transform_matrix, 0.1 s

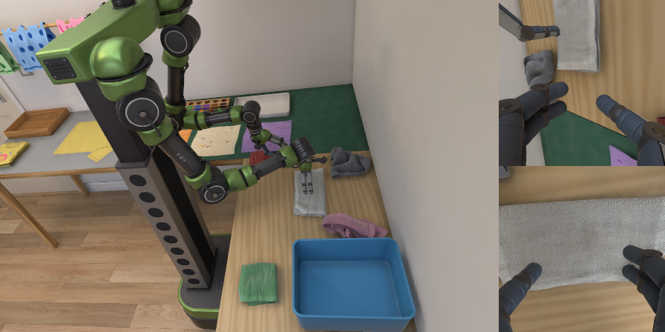R 490 39 68, 4 -4 -100, 1 -100 4, 87, tips 0 -53 146, 12 52 147, -12 52 147. L 381 185 111, 68 -15 -72, -71 15 -69, 30, tips 0 24 146, 12 -23 147, -12 -24 147. Base. Camera 508 -933 1062, -18 73 -66, 98 9 -17
right matrix: 0.999 0.014 0.043 0.490 0.015 -0.999 -0.041 0.039 0.042 0.041 -0.998 0.068; gripper: 0.087; thumb: 0.000 -0.053 0.146; index: 0.012 0.052 0.147; middle: -0.012 0.052 0.147
left matrix: -0.210 -0.705 0.677 0.381 -0.978 0.151 -0.146 0.185 0.001 -0.693 -0.721 0.111; gripper: 0.030; thumb: 0.000 0.024 0.146; index: 0.012 -0.023 0.147; middle: -0.012 -0.024 0.147
base: 0.000 0.000 0.000

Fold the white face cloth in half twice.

right matrix: 0.999 -0.004 0.035 0.491 -0.002 -0.999 -0.035 0.041 0.036 0.035 -0.999 0.067; gripper: 0.088
left gripper: 0.031; middle: -0.012 -0.024 0.146
